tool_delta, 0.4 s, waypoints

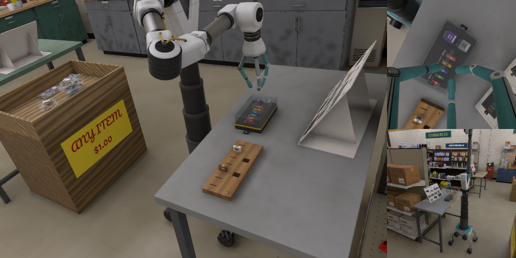R 172 595 1139, 7 100 6, 86 -2 -50, 27, tips 0 -29 199, 13 8 200, -13 8 199. Base. Camera 1636, -8 55 83, 99 15 0

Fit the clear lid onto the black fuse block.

R500500467501500500500t500500500i500500500m500500500 B500500500
